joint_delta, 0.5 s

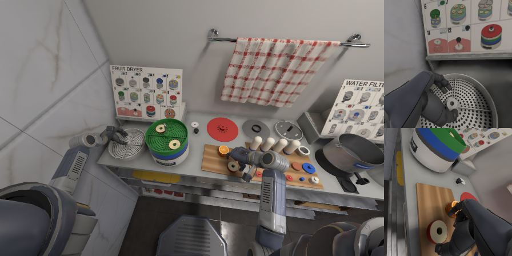R joints 41 1 -29 106 29 -81 -55, 424 -182 862, 6 -4 -100, 72 70 2, 46, tips 15 5 125, 15 89 125, 6 43 74, -10 40 66, -22 39 60. L joints 87 44 -78 77 59 -47 15, 516 437 869, 19 -38 -91, -89 -45 0, 44, tips 15 -18 124, 24 -76 125, 6 -77 126, -10 -40 66, -21 -39 60. Torso joints 643. Base. Head 5 50. Camera 109 8 1500, 64 6 -77, 9 -100 0

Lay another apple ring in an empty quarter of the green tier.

R504481509463502540461501t499500500i500500500m500500500r500500500l500500500 L500500500501500500501501t500500500i500499500m500501500r500500500l500500499 E501499
